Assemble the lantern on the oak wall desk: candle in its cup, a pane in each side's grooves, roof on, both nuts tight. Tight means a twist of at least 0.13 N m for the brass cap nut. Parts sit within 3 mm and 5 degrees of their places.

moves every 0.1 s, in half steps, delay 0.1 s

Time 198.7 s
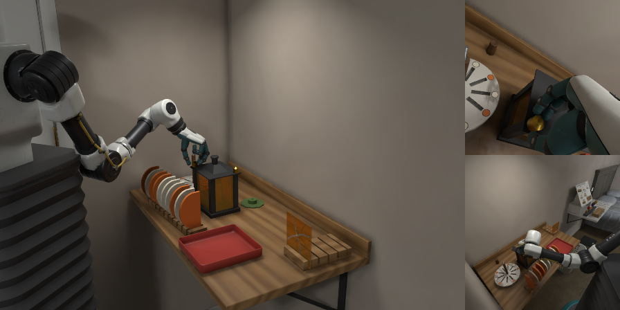C518 R465624622499600500591501542024t516526624i524565625m506565625r490543557l478541552e404602548

R497496500500394500500i499500500r500498506l501498505
R497496500500396500500r500500503
R496496498501394501500r500501503
R496496498500394503500r500500502l501500502
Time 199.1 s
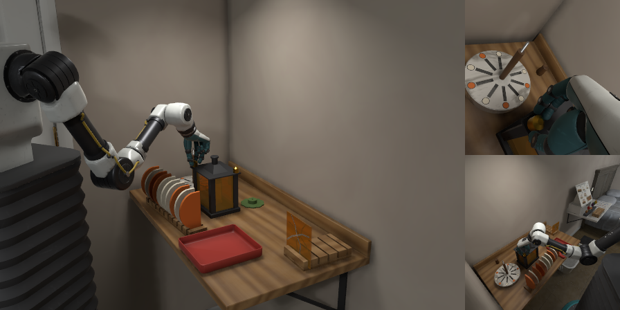C518 R465624622501600499529501596024t515527624i524566625m506566625r490541564l478539558e421604537

R497496497500394503500
R499496499500396503500
R499496499500396503500r500499501
R497496500500394503500
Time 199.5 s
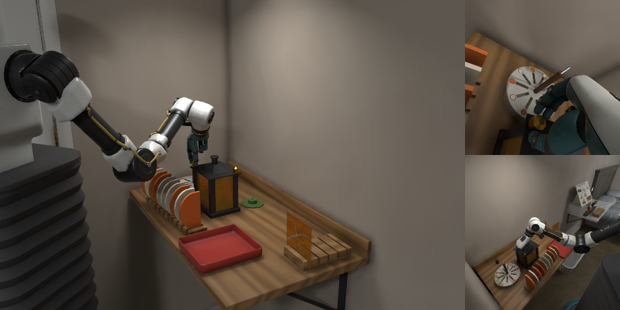C518 R465624622501600499464501593024t515527624i523566625m506566625r490541566l479539560e432597539

R496496498500396503500
R496494498501410501500
R496494498500428500500
R497494497500438500500
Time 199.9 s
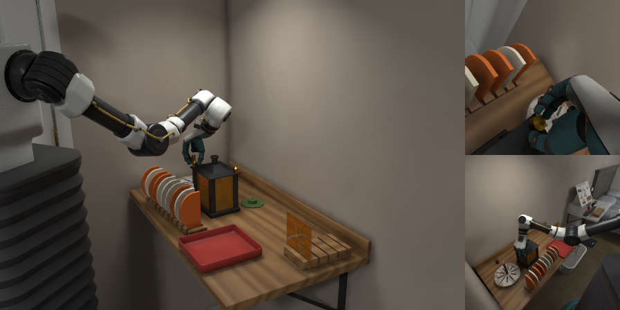C518 R465625622500600500412500547024t515527624i523566625m506566625r490540566l479539560e438582553

R496494498500456500500
R497494497500478500500
hold
hold
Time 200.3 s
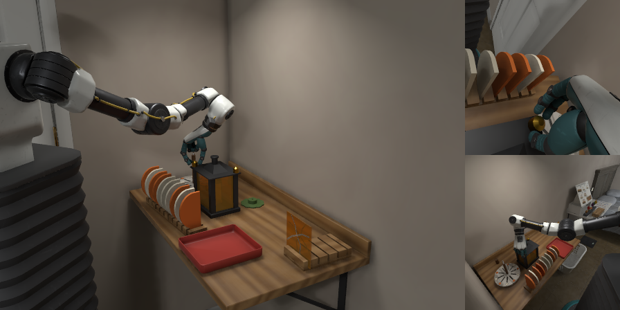C518 R465624622500600500401500516024t515527624i523566625m506566625r490540566l479539560e438571563

hold
R496498498t500505500i500497501m500496501
R494500500499502499500
R494500500499510499500t500505500i500496500m500496500
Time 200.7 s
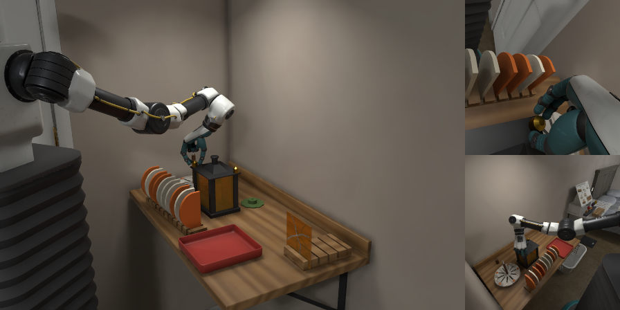C518 R465625622500600500401500516020t515529625i523565626m506564625r490540566l479539560e438570563

R496498498500522500500t500502499i500499499m500499499
R497498497501542499500t501507498i500497499m500498499r500500498l500500499
R497496497501562499500t501511496i500496498m500496498r500500497l500500497
R497496497500578500500t501512497i499495499r500500497l501500497
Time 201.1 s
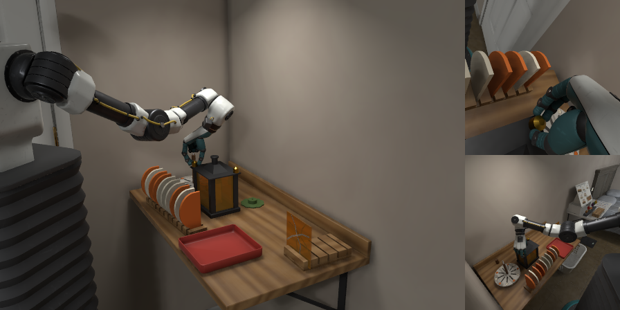C518 R465625622501600500405501532017t515530624i524563625m506562625r490540566l479539560e438577558

R496496498500590500500t502511497i499495499m500495498r500500497
R496496498500600500500r500500497l501501497
R496496498501606501500t503510497r500500497
R494496500503606500500r500500497l500500498
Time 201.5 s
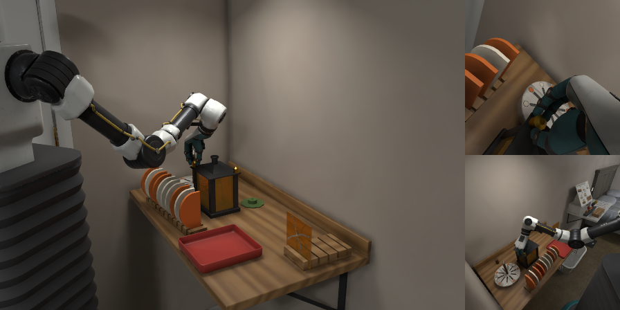C518 R465625622501600499442501581015t514532624i524562625m506562625r490540562l479539556e435593543

R496496501501606499500r500501497l500500498
R496496501500604500500
R497496500499604499500i499495498r500501498l500501498
R497496500499606499500
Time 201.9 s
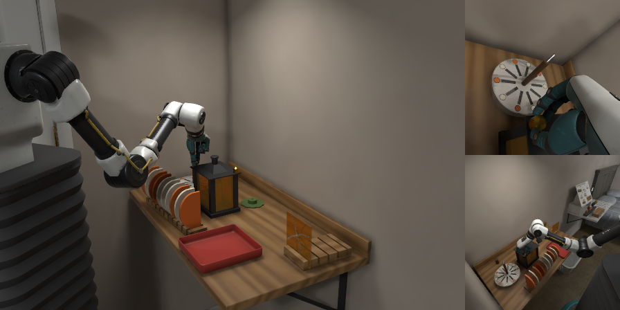C518 R465625622499600500513500599015t514532624i524562625m506562625r490540559l479540553e423603536

R497496500499606499500
R497496500499606499500t503510498r500501499l500501499
R497496500497606497500
R497496500497606497500
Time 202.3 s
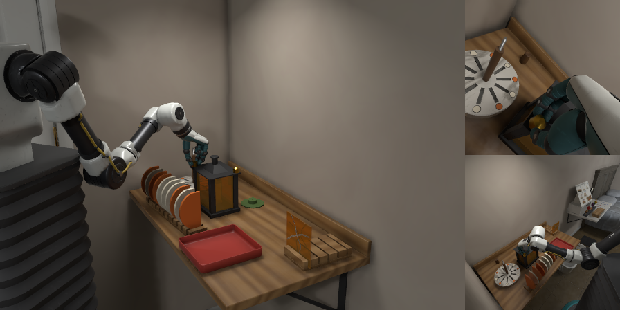C518 R465625622498600501578501562015t515532624i524562625m506562625r490541557l479541552e407604543

R497496500497606497500r499501499
R499496501497606500500
R499496501497606500500
R499496499499604499500
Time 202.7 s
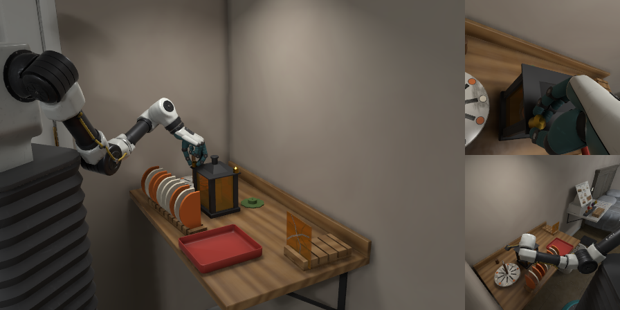C518 R465625622499600501600501491015t515532624i524562625m506561625r490542556l478541551e403597556

R499494499499602499500
R499494499499592499500
R500494497497560500500
hold
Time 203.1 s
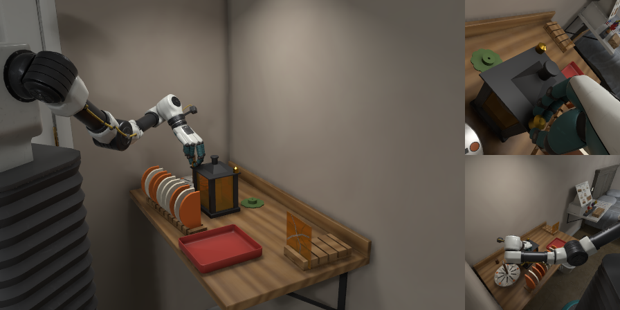C518 R465625622500600501570501428015t515532624i524562625m506561625r490542556l478542551e409581569

R499494496
hold
R497494497500500500500
hold
hold
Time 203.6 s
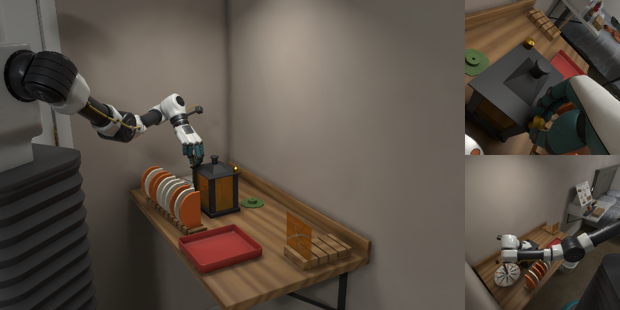C518 R465625622500600500562500421015t515531625i524562625m506561625r490542556l478542551e411578571

R499494499500488500500t501506498i500498499m500498499
R499492499500472500500t500501500i500500501m500500501
R499492499500442500500t500498500i500502500m500502500
R499494499500412500500t500497500i500504500m500504500
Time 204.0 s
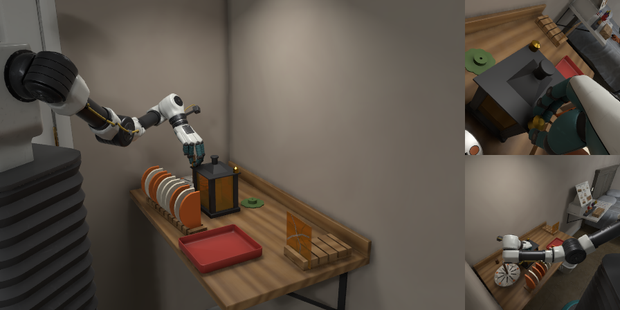C518 R465624622500600500572501431017t516530625i524563625m506562625r490542556l478542551e410581570

R497498497500398500500
R496498498500396500500i500501500
R496496498501396499500t500499500r500500501l500500501
R497498500501394499500r500500503
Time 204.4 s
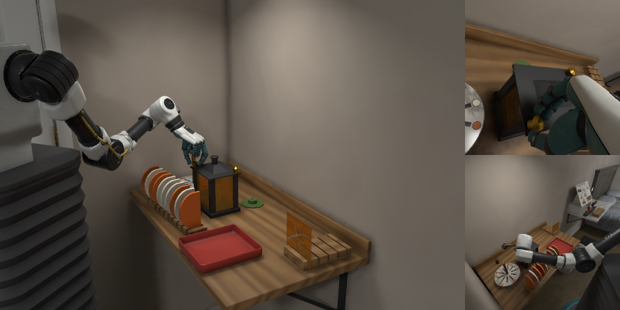C518 R465624622499600500600501495023t516528625i524566625m506565625r490542556l478542551e403595557

R499498499500396500500i500501500m500501500r500499503l501498505
R499496499500396500500r500498507l500499504
R497496500501396499500
R497498500501396499500r500500504l500500502
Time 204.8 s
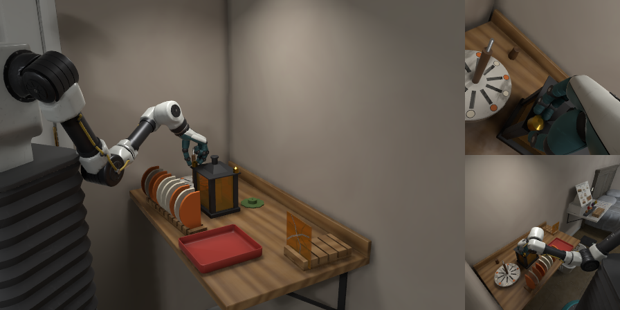C518 R465624622499600499576501565024t516527625i524566625m506566625r490540562l478540556e406604545

R497498500500396500500r500500502
R497496500500394503500r500500502l501500502
R497496500500394503500
R497496497500396503500l500500501
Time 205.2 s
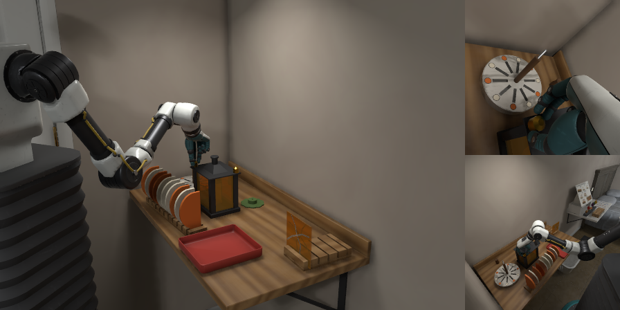C518 R465624622501600499511501599024t516527625i524566625m506566625r490540565l478540558e421604537

R497496497500394503500l500499501
R497496500500394503500
R497496500500394503500
R499494499499398501500l501500501
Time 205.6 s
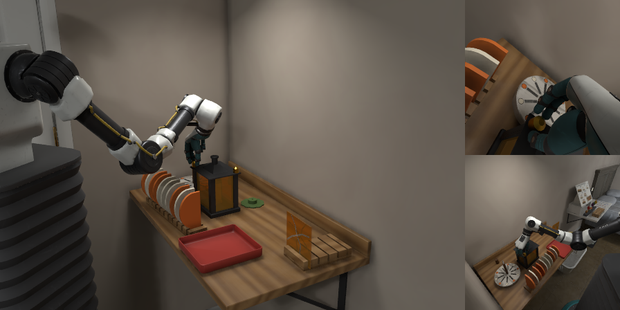C518 R465625622501600500439501579024t516527625i524566625m506566625r490540566l478539559e435594542

R496494498499412501500
R496494498500426500500
R497496497500436500500
R497494497500456500500
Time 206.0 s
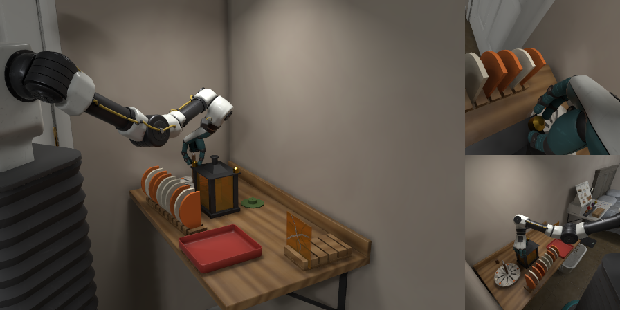C518 R465625622501600500405501531024t516527625i524566625m506566625r490540566l479539560e438579557

R494494497500480500500
hold
R497496497
hold
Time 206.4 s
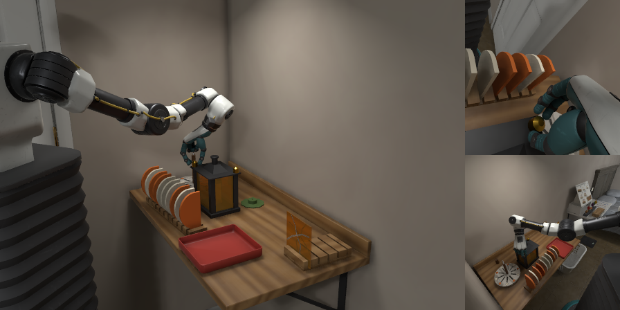C518 R465625622501600500401501517024t516527625i524566625m506566625r490540566l479539560e438571563

hold
R496498498500500500500t499506499i500496500m500496500
R497500500500502500500
R497498500500508500500i500496500m500496500
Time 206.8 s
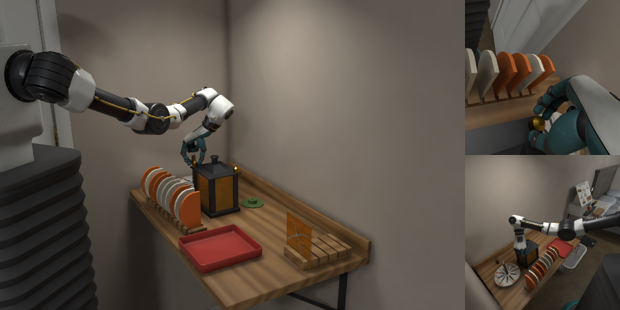C518 R465625622500600500401500517020t515529624i524564625m506564625r490540566l479539560e438571563

R496496498500520500500t500500499m500499500
R496498498500542500500t500504499r500500499l500500499
R497498497500562500500t501509498i499497499m500497499r500500497l500500497
R497496497500572500500t502512497i499496498m500496498
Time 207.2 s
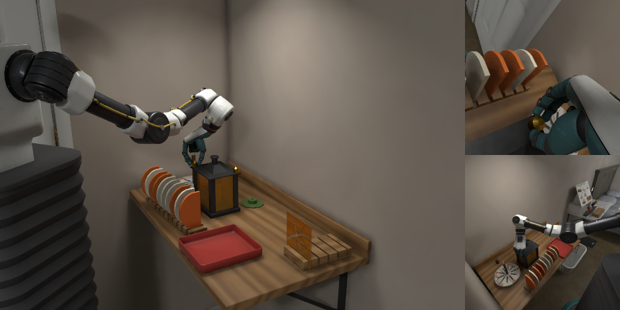C518 R465625623500600499407501538017t514530624i524562625m506562625r490540566l479539559e438577559

R496496498500586500500r500500497l501500497
R496496498500600500500i499495498m500495498r500500497l501501498
R494496500501604499500i499495499m500496499l501501498
R494496500501606499500r500500497l500500498
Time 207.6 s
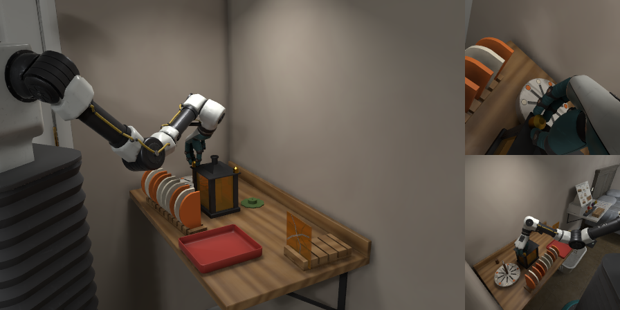C518 R466625622500600499448501586015t514532624i524562625m506561625r490540562l479540556e436592543

R494496500501606499500l500500498
R496496501501606499500r500501497l500500498
R496496501500606500500
R496496501500604500500r500501498l500501498
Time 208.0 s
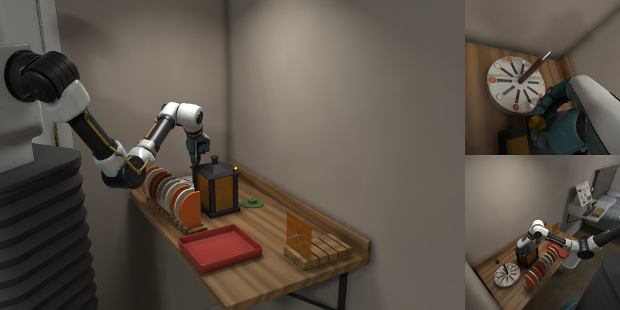C518 R465625622499600500522501598015t514532624i524562625m506561625r490540559l479540553e423603537

R496496501499604499500
R496496501497606497500
R497496503497606497500t504510497r500501499l500501499
R499496501499606499500
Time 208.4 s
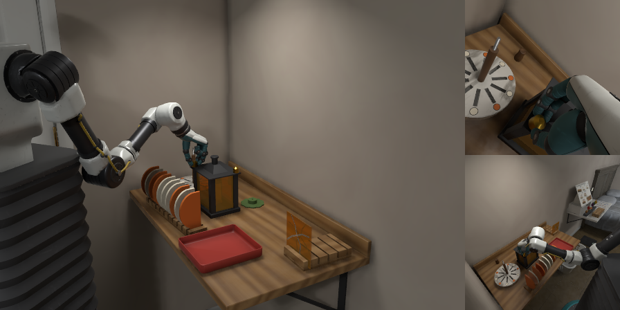C518 R465625622499600500587501549015t514532624i524562625m506561625r490541557l478541551e404603546

R499496501499606499500
R499496501497606497500r499501499
R497494503497606497500
R499494501497606500500
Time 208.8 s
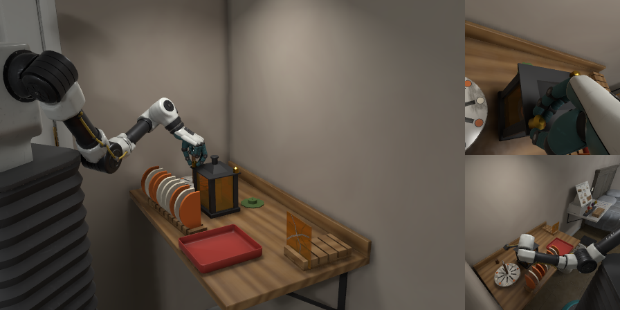C518 R465625622499600501599501485015t515532624i524562625m506561625r490542556l478542551e403597555

R499494501497602500500
R499494499497596500500
R499492499499562499500
hold
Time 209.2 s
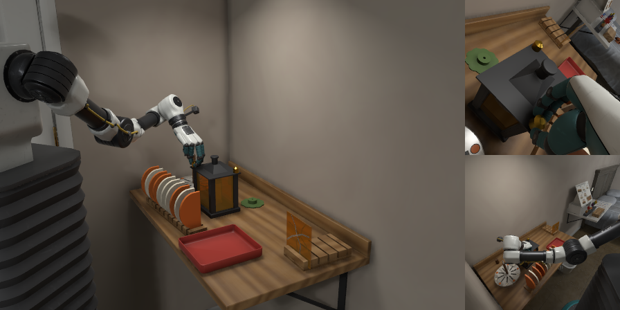C518 R465625622500600501566501425015t515532624i524562625m506561625r489542556l478542551e409582569

hold
R500494497499500501500
R499494499
hold
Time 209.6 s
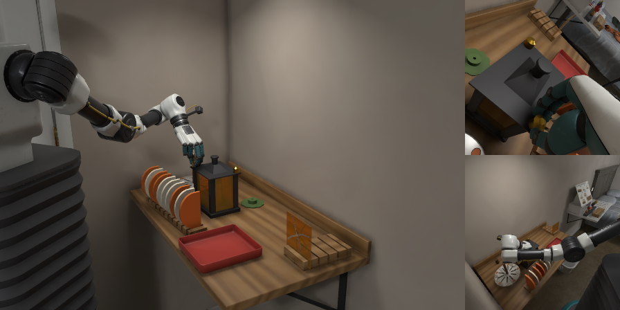C518 R465625622499600501562501422015t515532624i524562625m506561625r489542556l478542551e411578571

hold
R499492499499488499500t501506499i500497499m500498499
R499490499500472500500t500501500i500499500m500499500
R499490499500442500500t500498500i500502500m500502500
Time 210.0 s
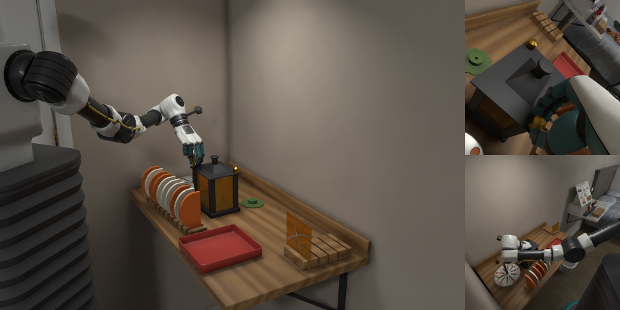C518 R465625622500600500567500425016t515531624i524562625m506561625r489542556l478542551e411579571

R497492500500414500500i500503500m500503500
R496498498500398500500
R496498498501396499500
R497496497500396497500
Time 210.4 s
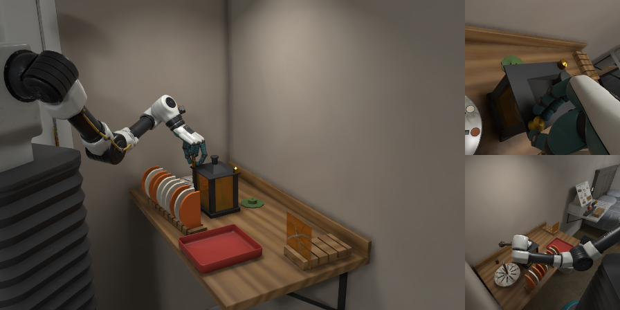C518 R465624623499600500597501478020t515529624i524565625m506564625r489542556l478542551e405592561

R497496497500396497500
R499498499500396500500
R499498499500394500500
R499496499500394500500
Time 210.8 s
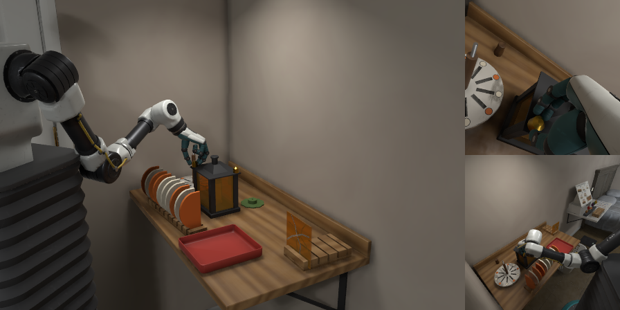C518 R465624622499600499587501550021t515529624i524565625m506564625r489542556l478542551e403602548

R497496500500396500500
R497496500501396501500
R497498500501396501500
R497496500500394503500
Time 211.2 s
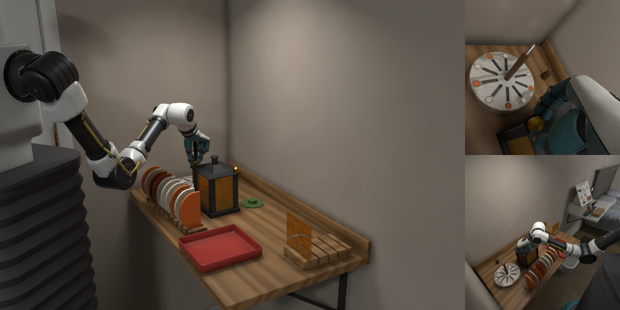C518 R465624622501600500519500598021t515529624i524565625m506564625r489542556l478542551e421604537

R497496500500396503500
R499496499500396503500
R497496497500396503500
R497496500500396503500
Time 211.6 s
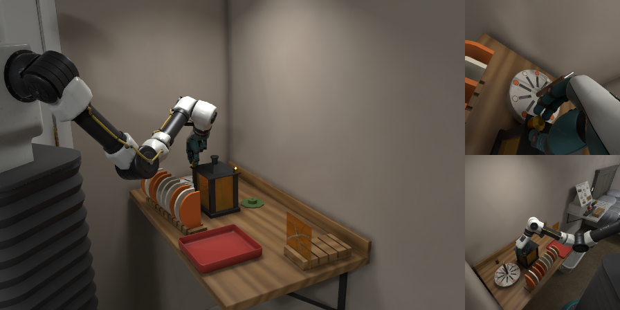C518 R465625622501600500455501590021t515529624i524565625m506564625r489542556l478542551e432597539

R497496500499398501500
R496494498499412501500m500501500r500499502l500499501
R496494498499428501500r500498502
R497494497500436500500r500499502
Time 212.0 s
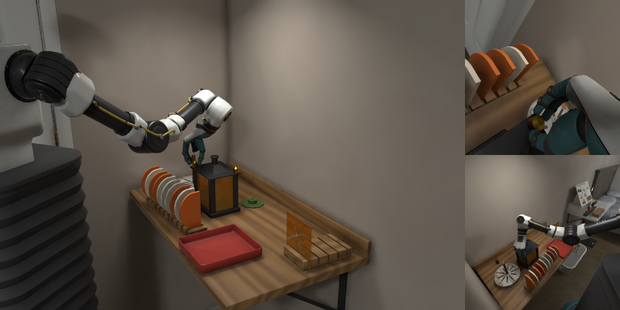C518 R466625623500600500409501542021t515529624i524565625m506565625r490542557l478542551e438582554

R496494496500454500500r500500502l501500501
R496494496500478500500l501500501
Rt500499500r500500502l500500501
Rl500500502
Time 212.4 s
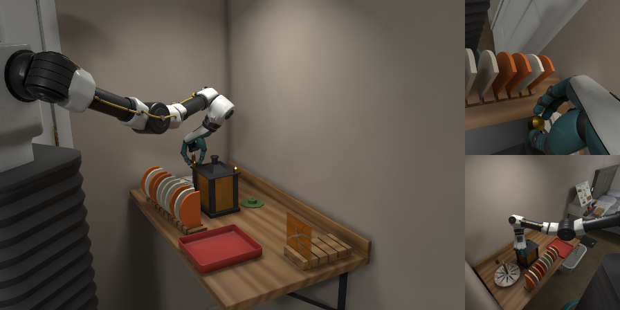C518 R465625622500600500401500516021t515529624i524565625m506565625r490541559l478541553e438570563

hold
Rt500503500i500496500m500495500r500499506l501498506
R496498498
R496500498500502500500i500496500m500495500
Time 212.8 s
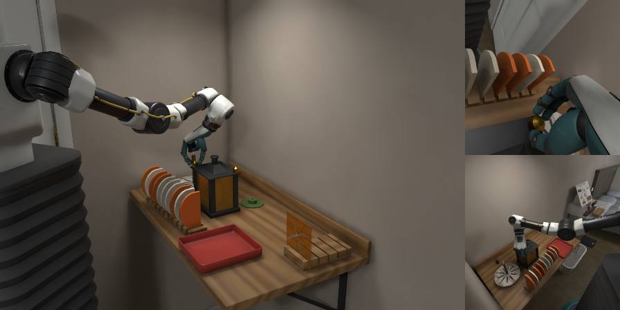C518 R465625622500600500401500516019t515529624i524563625m506563625r490540563l478540557e438570563

R496498498500510500500t500501500i499500500m500500499
R496498498500522500500t500506499i499499500m500499499r500500499l501500499
R497498497501544499500t501510497i499497499m500497498r500500497l501500497
R497498497500562500500t501511497m500496498
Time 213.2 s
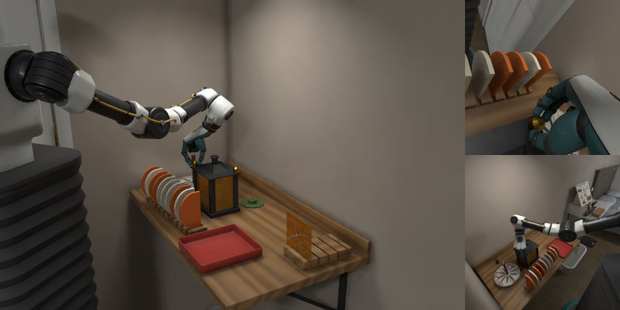C518 R465625623500600500404500528017t515530624i523562625m506561625r490540565l479539559e438573561

R496496498500574500500t501511497i499494498m500495498r500500497l501500497
R496496498500588500500r500500497
R496496498500600500500t503510498l500500498
R496496498500606500500r500500497l500500498
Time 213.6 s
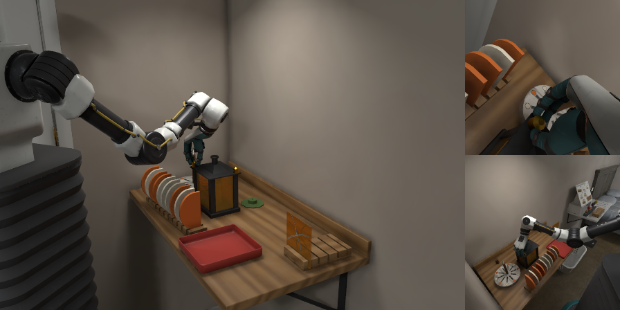C518 R465625622500600499442501581015t514531624i523562625m506561624r490540561l479539555e436593543

R494498500501606499500l500501498
R494498500501604499500t503510497r500501497l500501498
R494496500500604500500
R494498500500606500500
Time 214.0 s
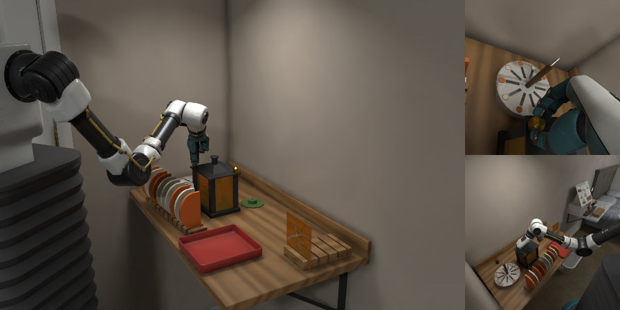C518 R465625622500600500504500600015t514531624i523562625m506561624r490540558l479540553e427601537

R496498501499606499500r500501499l500501499
R496496501499604499500
R496496501499606499500
R496496501499606499500t504510498r500501499l500501499
